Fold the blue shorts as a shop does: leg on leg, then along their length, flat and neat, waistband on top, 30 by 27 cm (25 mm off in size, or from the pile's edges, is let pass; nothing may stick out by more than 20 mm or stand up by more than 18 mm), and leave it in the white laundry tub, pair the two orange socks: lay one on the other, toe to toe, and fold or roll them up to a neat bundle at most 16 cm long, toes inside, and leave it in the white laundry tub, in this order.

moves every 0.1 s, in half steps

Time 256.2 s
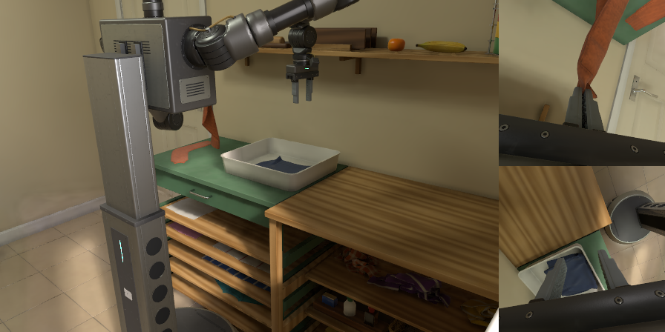C519 R543576630500600500418500443048e564487576 L444580788544556570412510547003e411603700

L491496522513508520500
L489494526515510521500
L486494529516510524500
L485494531517512525500
L483494534518512528500
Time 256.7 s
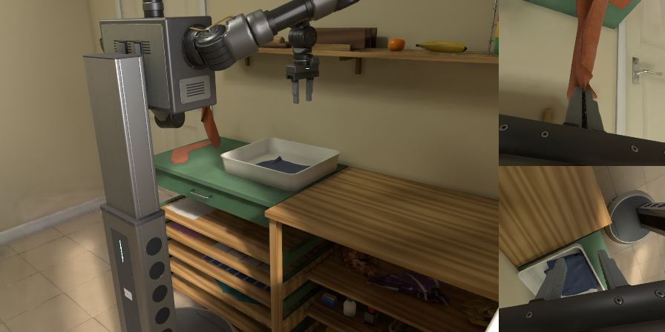C519 R543576630500600500418500443048e564487576 L441579795540555573417487555003e412601702

L485496535519512526500
L486496538520512529500
L485496540521514530500
L482494543522514533500
L484496544520514532500
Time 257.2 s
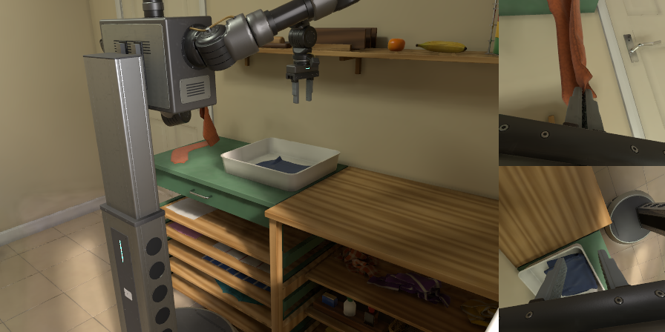C519 R543576630500600500418500443048e564487576 L438578804535552578429460558003e419598702

L481498545519514533500e512484515
L482498548518514532500e511482516
L482498548518514532500e498486522
L481498549516514531500
L481500549513514532500
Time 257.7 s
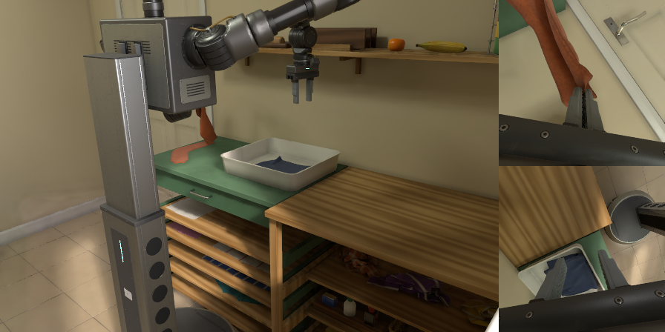C519 R543576630500600500418500443048e564487576 L433578817531549582454433558003e420594707

L483500550513512532500
L482500552511512531500
L482500552511512531500
L484500549511512528500
L484502549509510527500
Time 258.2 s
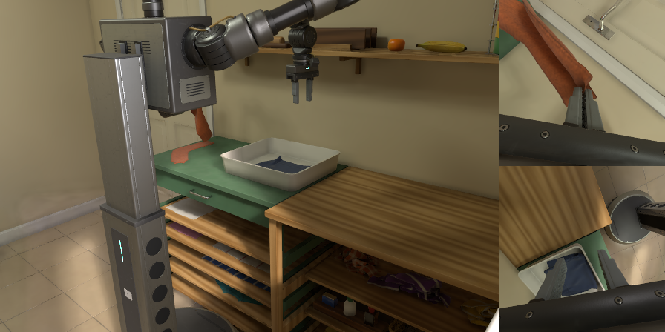C519 R543576630500600500418500443048e564487576 L429578830526548584479418554003e412591716

L485502547507510526500
L485500547507508526500
L487502544508508524500
L486502541508508521500
L489502536506508520500
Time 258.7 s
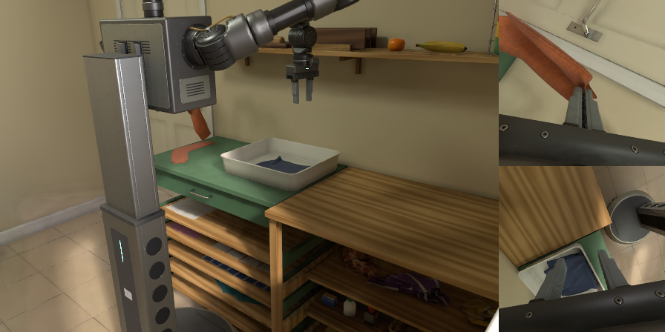C519 R543576630500600500418500443048e564487576 L426579841523548585500413549003e404587724

L492500532506508518500e486480522
L491502530505506515500e490482520
L491502525504504512500
L494502513502502508500
hold
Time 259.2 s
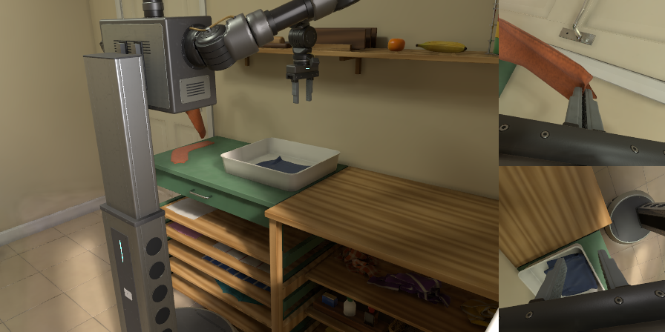C519 R543576630500600500418500443048e564487576 L424579847521548585511412546003e401583729

L500498500
hold
hold
hold
hold
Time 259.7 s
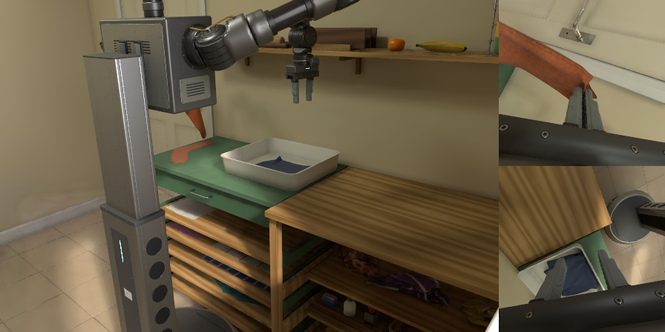C519 R543576630500600500418500443048e564487576 L424579847521548585511412546003e401583729

hold
hold
hold
hold
hold
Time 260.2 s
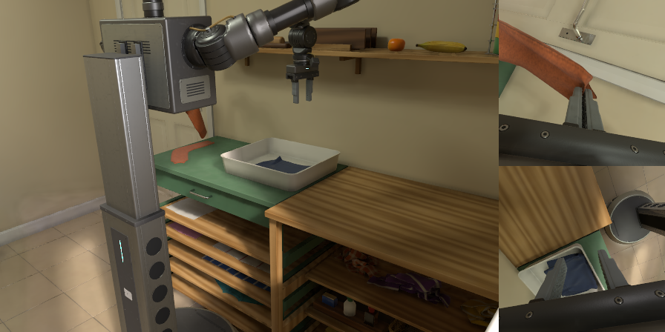C519 R543576630500600500418500443048e564487576 L424579847521548585511412546003e401583729

hold
hold
hold
hold
hold
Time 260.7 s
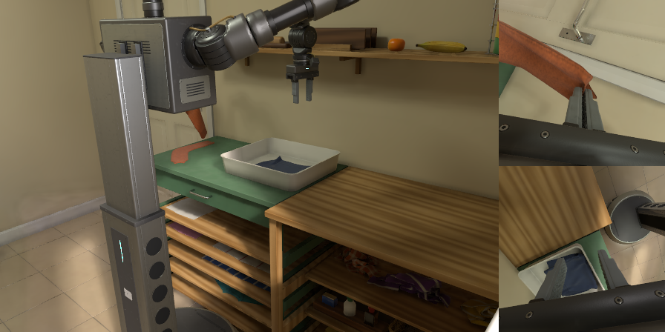C519 R543576630500600500418500443048e564487576 L424579847521548585511412546003e401583729

hold
hold
hold
hold
hold
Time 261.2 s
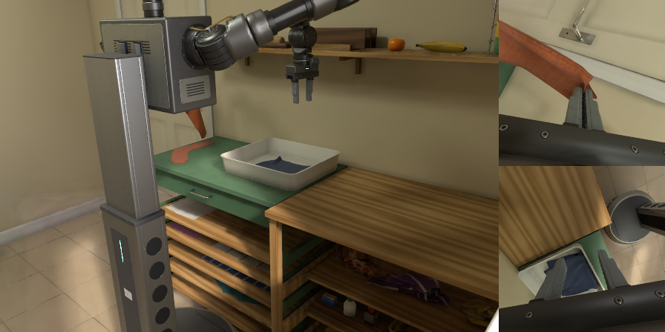C519 R543576630500600500418500443048e564487576 L424579847521548585511412546003e401583729

hold
hold
hold
hold
hold
hold
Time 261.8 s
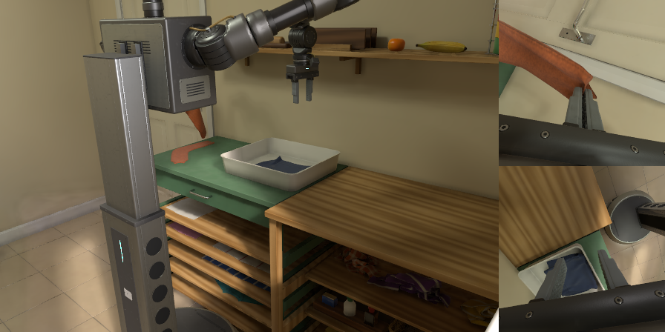C519 R543576630500600500418500443048e564487576 L424579847521548585511412546003e401583729

hold
hold
hold
L498500499
L496500500 B500500498
R500500496 L493500500 B500500496
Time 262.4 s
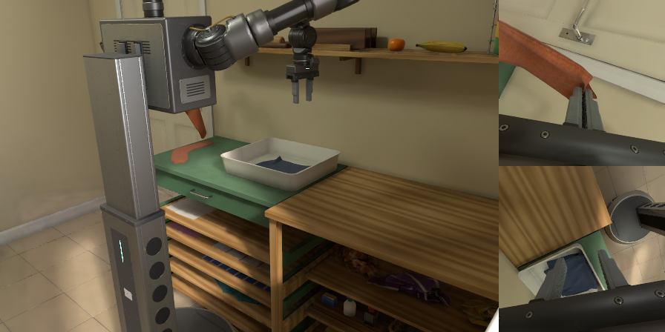C519 R543576630500600500418500443048e564487576 L424579847521548585511412546003e401583729

R501500494 L490498501 B500500494
R503500492500502500500 L487498499502498501500 B500500493
R501500491 L479498499 B500500491
R502500489500502500500 L474500500500496500500 B500500489
R501500491500502500500 L467500500 B500500487
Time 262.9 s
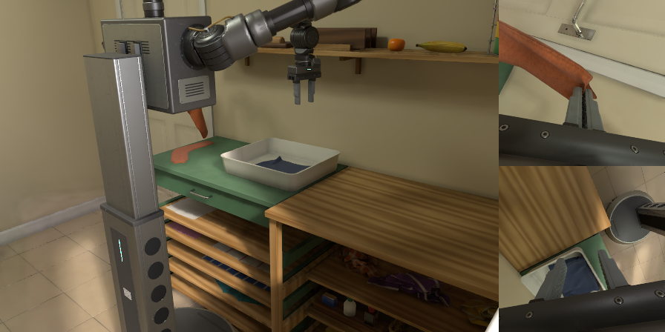C519 R545576625500600500415500447048e563488570 L427579847522547585512412546003e403583729

R501500491 L462500500500496500500 B500500486
R503500492500502500500 L455500500500494500500 B500500485
R501498494 L448500500500494500500 B500500483
R501498494 L441500501500494500500 B500500482
R500500493 L437500503501492503500 B500500481
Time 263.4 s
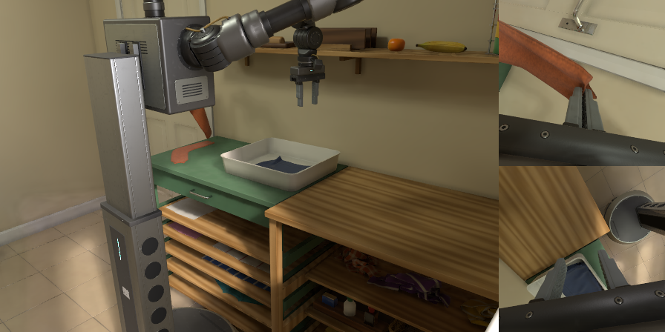C519 R546576615500600500412500453048e561488559 L431579846524547585512412546003e407585730

R500500493500502500500 L430500503499492502500e479506499 B500500480
R499500494 L428498502500492500500e482506498 B500500479
R500500496 L423498502500490500500e480508497 B500500478
R500500496 L421500502500490500500e472510499 B500500477
R500500496 L416500502500490500500e471508501 B500500477
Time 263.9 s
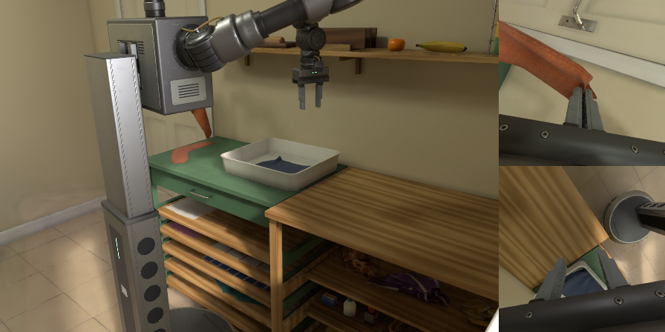C519 R547576603500600500408500461048e557488546 L433579846524548585513412546003e412587730

R500500496500502500500 L414498503500490500500e471508501 B500500476
L411500503500490500500e472506499 B500500476
R499500497 L409500502500490500500e471506501 B500500476
L408498504502488501500e471506501 B500500476
L406500503499488502500 B500500476
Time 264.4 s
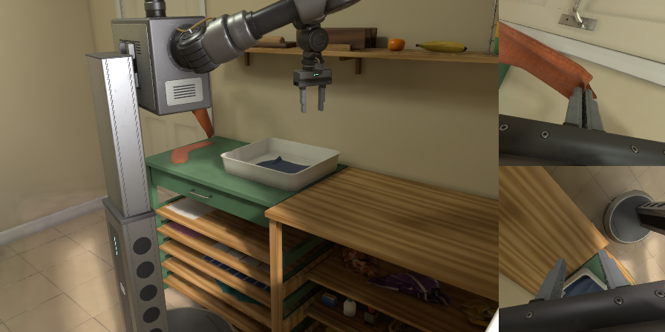C519 R546576591500600500404500471048e552488533 L433579846524547585513412545003e416589731

L408500504499488502500 B500500476
L408500504500490500500 B500500476
L409500502500490500500 B500500477
R499500502 L409500502500490500500 B500500478
R501500503 L411500503500488500500 B500500479
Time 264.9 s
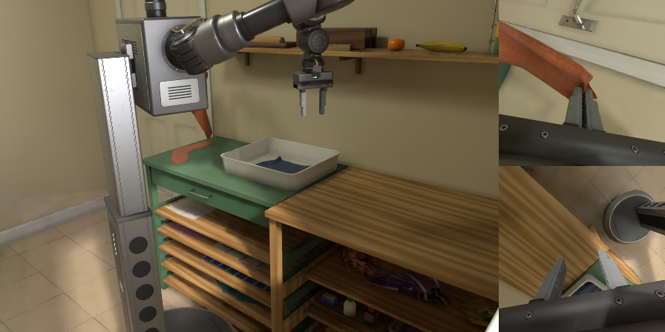C519 R545576579500600500402500479048e545488521 L432579846524548585513412546003e421590732

R501500503500498500500 L412500504500490500500e481502504 B500500480
R501500503 L415500504502490501500e483500504 B500500480
R500498504 L421498502500490500500 B500500481
R501500506 L426500501499490502500 B500500483
R501500506 L428500502499492502500 B500500485
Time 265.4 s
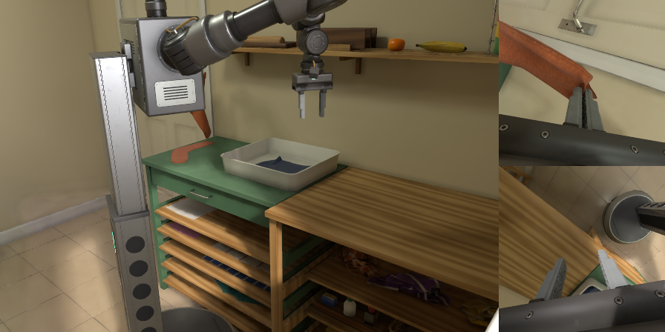C519 R543576571500600500401500486048e539488513 L430579847523547585512412546003e426590733

R501500506500498500500 L431500501500492500500 B500500486
R501498506 L437500503500492500500 B500500487
R501500506 L445500501500492500500 B500500488
R501500506 L452498501 B500500490
R503500507500498500500 L455498500502496501500 B500500492
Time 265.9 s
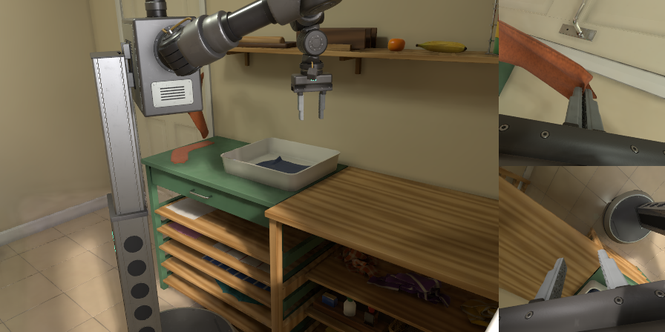C519 R542576567500600500401500489048e536488509 L427579847522548585512412546003e428589733

R502500508 L460500501500496500500 B500500495
R501500510500498500500 L467500500500496500500 B500500496
R502500508500498500500 L473500502500496500500e501498503
R503500507 L481500500e502500501
R501500506500498500500 L487500499500498500500
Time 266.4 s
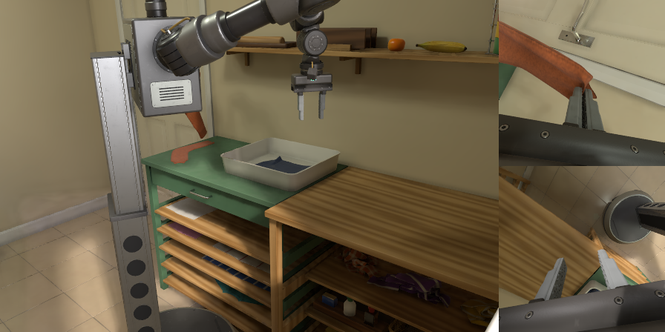C519 R542576567500600500401500489048e535488509 L422579847520547586511412546003e428589734

R501500506 L491500499
hold
L497500501
hold
hold
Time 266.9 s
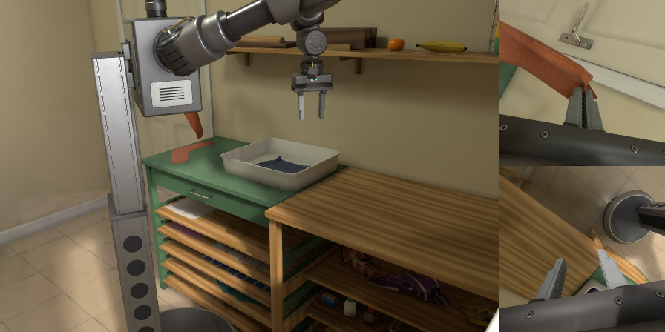C519 R542576568500600500401500488048e535488510 L420579847520547586511412546003e428589734

hold
hold
hold
hold
hold
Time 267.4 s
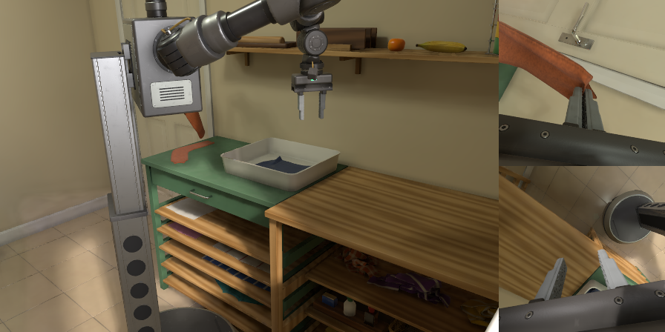C519 R542576568500600500401500488048e535488510 L420579847520547586511412546003e428589734

hold
hold
hold
hold
hold
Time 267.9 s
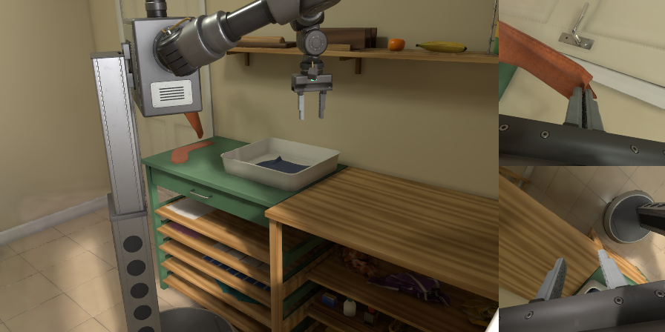C519 R542576568500600500401500488048e535488510 L420579847520547586511412546003e428589734

L502500501501502506500
L502500504504504509500
L505500508505506515500
L506500509507508516500
L506500509507510519500
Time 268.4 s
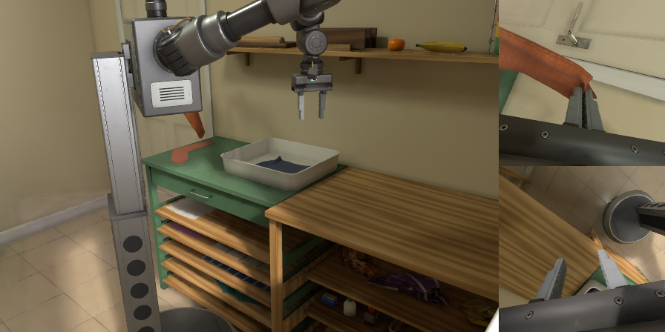C519 R542576568500600500401500488048e535488510 L422579848519546587521412542003e424590734

L506500509508510521500
L508498510508510524500
L508500510508512524500
L510500511509512527500
L510500511511512528500
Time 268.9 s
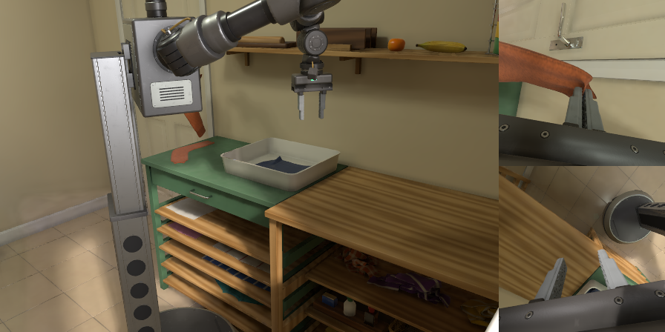C519 R542576568500600500401500488048e535488510 L423579851518544588541415534003e417591734

L509500513511514528500
L510500514510514530500
L510500514511514531500e471494505
L510500514511514531500
L510500514511514531500
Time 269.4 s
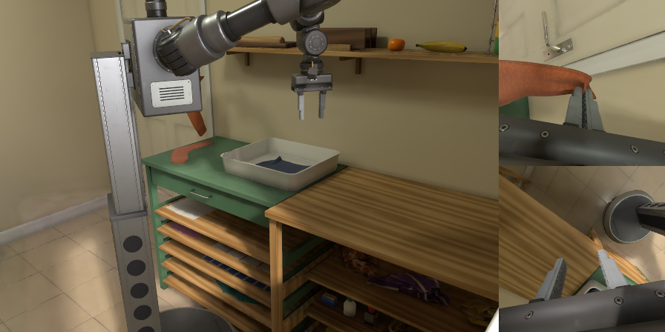C519 R542576568500600500401500488048e536488510 L426579855517540590566428519003e409590735

L512500515512514533500
L512500515512516533500
L510500514510516532500
L510500514510514532500
L511500512511514531500
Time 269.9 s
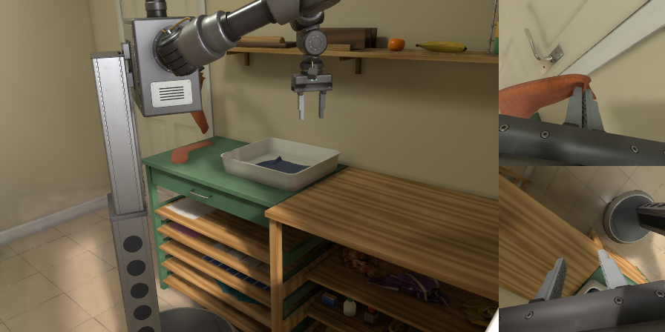C519 R542576568500600500401500488048e536488510 L429579858518536591584446505003e400586738

L511500512511514531500
L510500514511514531500e482486510
L510500514511514531500
L511502512510514530500
L509498513509512527500
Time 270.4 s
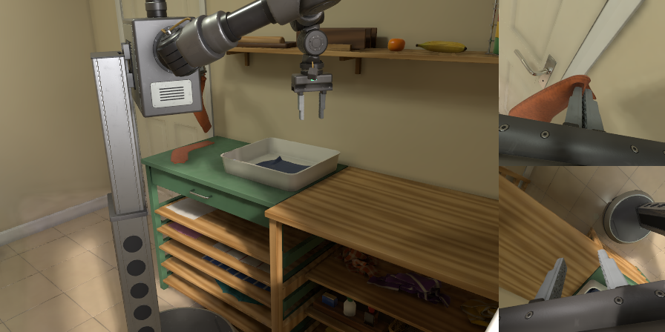C519 R542576568500600500401500488048e535488510 L432580861520532593595472489003e395582740

L510500511508512524500
L508500510508510524500
L508500510507510523500
L506498509508510521500
L505500508507508519500
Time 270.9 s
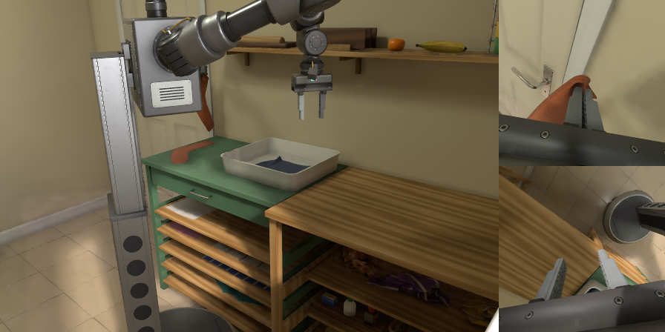C519 R543576568500600500401500488048e535488510 L434580864522530593598492479003e392578743

L506500506505508515500
L506498506504506512500
L503500502502504508500
hold
hold
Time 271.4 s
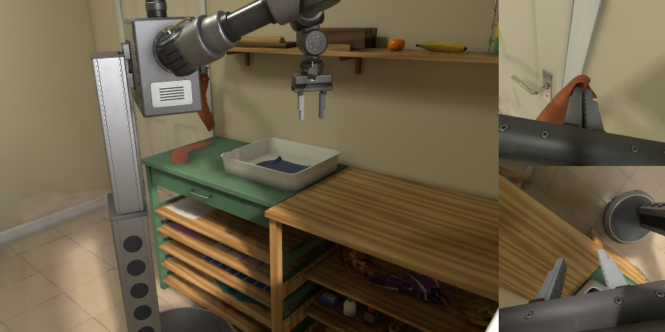C519 R542576568500600500401500488048e535488510 L435580865523529593597500476003e390575744

hold
hold
hold
L501498498
hold
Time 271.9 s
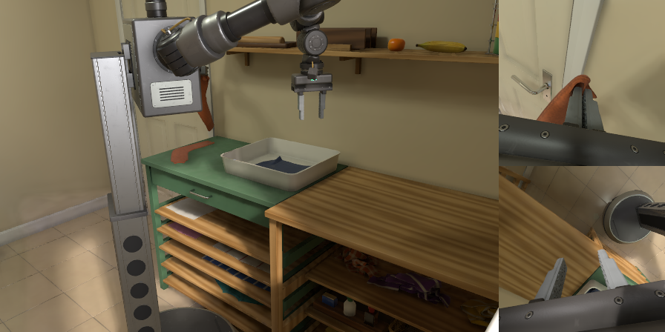C519 R542576568500600500401500488048e535488510 L435580865523529593597500476003e390575744

hold
L500500500
hold
hold
hold
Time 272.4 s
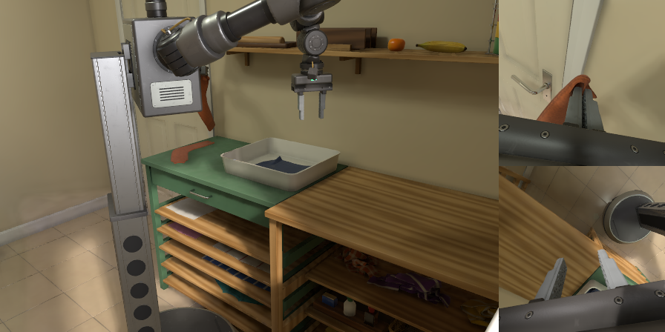C519 R542576568500600500401500488048e535488510 L435580865523529593597500476003e390575744

hold
L500500500500504500500
L499502497500508500500
L499504497500512500500
L499504497499516502500
L500504496499518502500
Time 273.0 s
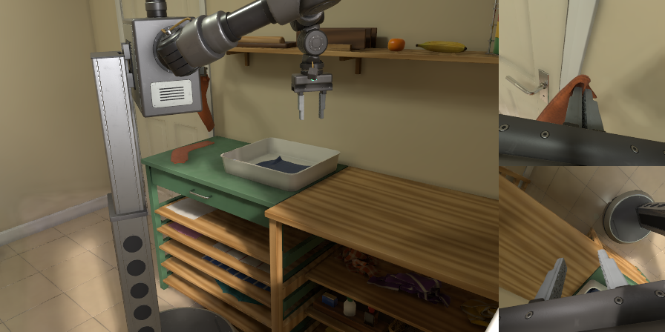C519 R542576568500600500401500488048e535488510 L435580865528530591596500470003e388574744

L500506496499520502500
L501508494497524501500
L500506496497526501500
L500506496497526501500e491476511
L500508496499526502500
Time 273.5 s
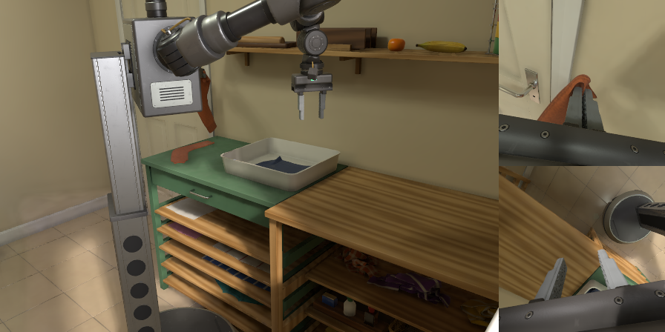C519 R542576568500600500401500488048e535488510 L435582863546532583587500451003e385569746

L503508495499528502500
L501508494499528502500
L501508494497526501500
L500508496497526501500
L500506496497524501500
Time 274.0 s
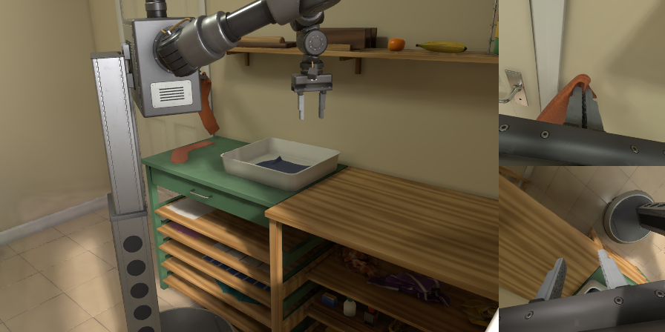C519 R542576568500600500401500488048e535488510 L436584862562533571575500434003e385559752

L503506495499522502500
L509508494499520502500
L502504497499518502500
L494500499500514500500
L492500497499510502500
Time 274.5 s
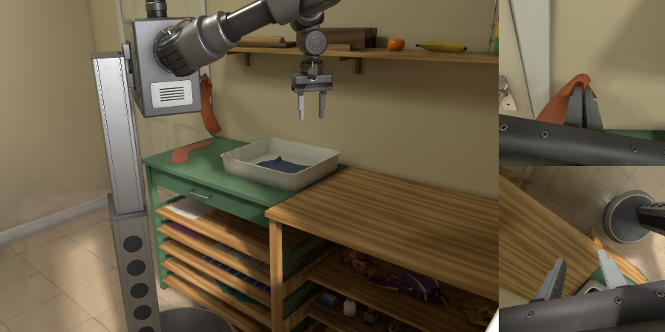C519 R543576568500600500401500488048e535488510 L436585862574534559562500422003e392545758

hold
L499502497500504500500
hold
hold
hold
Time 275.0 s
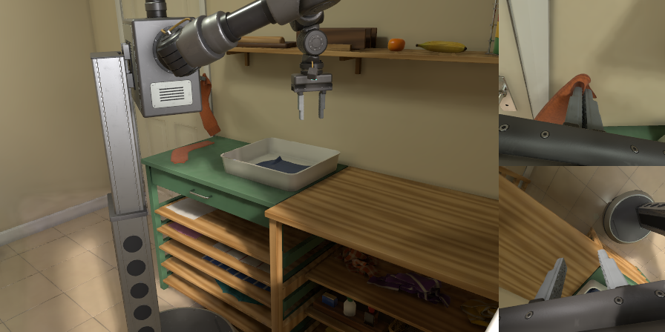C519 R542576568500600500401500488048e535488510 L435586861576534556559500420003e393544759

hold
hold
hold
hold
hold
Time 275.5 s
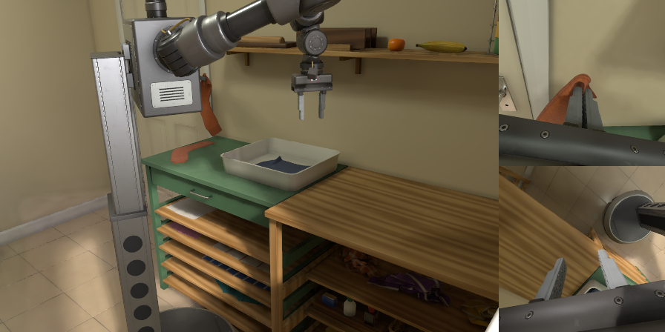C519 R542576568500600500401500488048e535488510 L435586861576534556560500420003e393544759

hold
hold
hold
hold
hold
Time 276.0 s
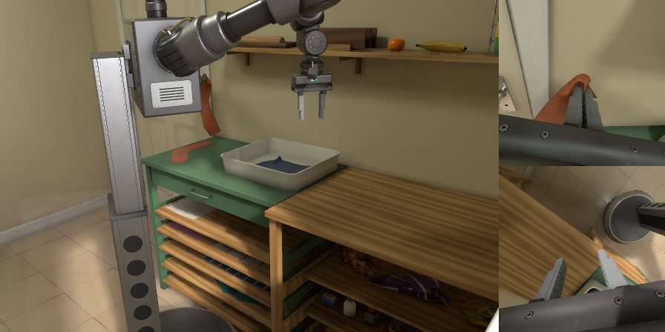C519 R542576568500600500401500488048e535488510 L436586861576534556559500420003e393544759

hold
hold
hold
hold
hold
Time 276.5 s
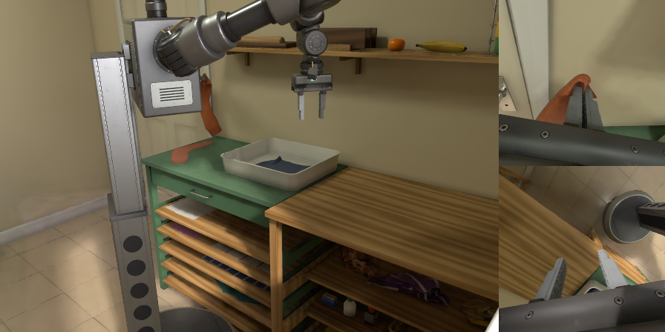C519 R542576568500600500401500488048e535488510 L436586861576534556559500420003e393544759

hold
hold
hold
hold
hold
L501506503500498500500
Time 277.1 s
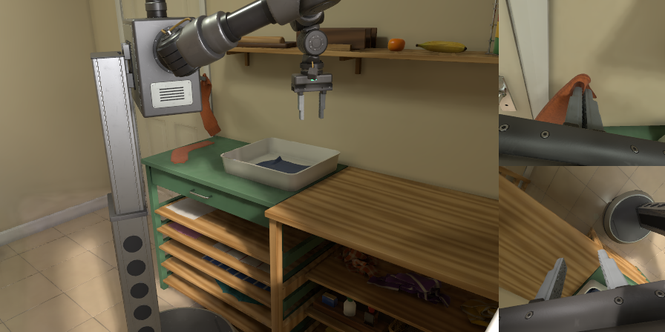C519 R542576568500600500401500488048e535488510 L436586861576534556559500420003e393544759

L501514506500496500500
L503522507500496500500
L502524504500496500500
L501524498500496500500
L499524494499496502500
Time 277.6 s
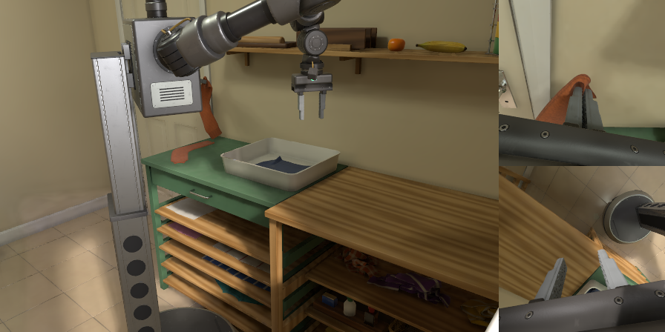C519 R543576568500600500401500488048e535488510 L436591862574534558562500422003e394547758

L498524485
L498524477498500503500
L496522472498502503500
L497522470498502503500
L497520470
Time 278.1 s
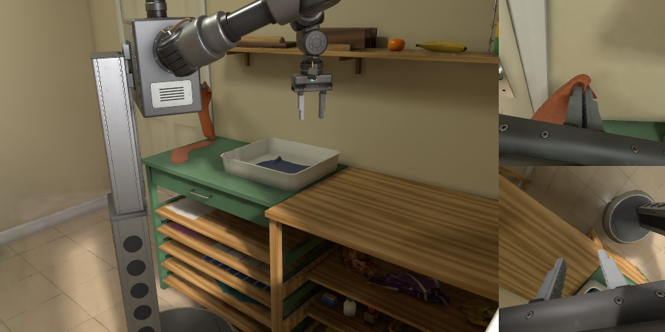C519 R542576568500600500401500488048e535488510 L436597857572537558563500422003e389553755

L495518471498500503500
L495518471496498502500
L495518471497496501500
L494520472496494500500
L494520475496494500500
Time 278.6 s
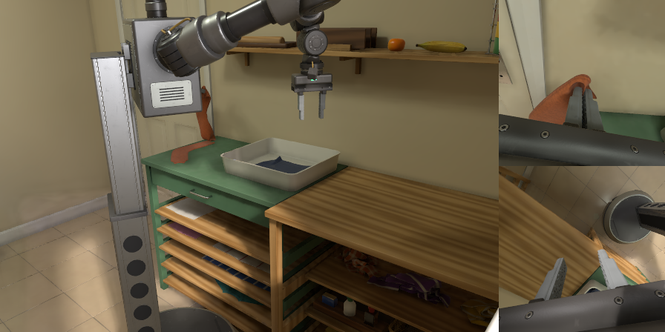C519 R542576568500600500401500488048e535488510 L434602850570540559565499424003e380564748

L496520476496494500500
L494520475496492500500
L495518478494492499500
L495518478494492499500
L496516481494494499500
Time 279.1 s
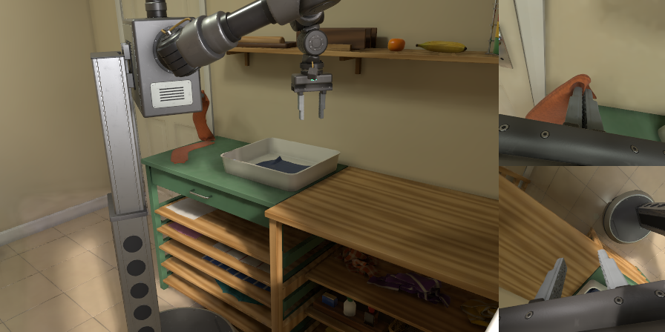C519 R542576568500600500401500488048e535488510 L433607845567542562569495428003e376572741

L494516482495494497500
L494514482497494498500
L495514485496494500500
hold
L499502497
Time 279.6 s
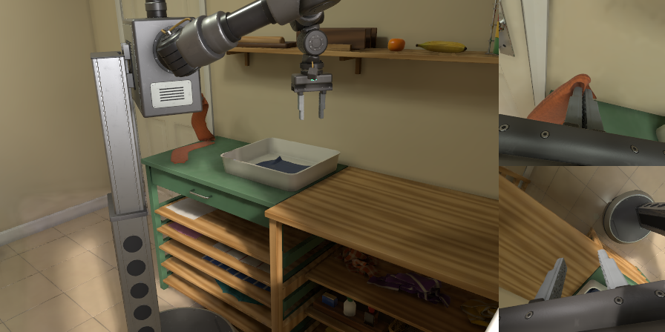C519 R542576568500600500401500488048e535488510 L431610841564544563573492432003e374577737

hold
hold
hold
hold
hold
hold
